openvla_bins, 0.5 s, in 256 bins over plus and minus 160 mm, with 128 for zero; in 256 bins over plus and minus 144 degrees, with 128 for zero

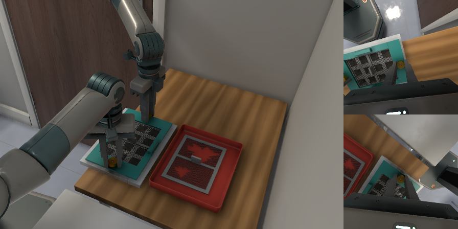R -168 135 920, -6 74 66, -99 1 -11, 25. L -80 1 1078, -6 75 66, 50 -55 67, 25. Base. Camera 1515, 6 -75 -66

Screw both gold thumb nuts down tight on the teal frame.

128 128 128 131 97 100 74 128 128 128 131 97 100 74 128 128 128
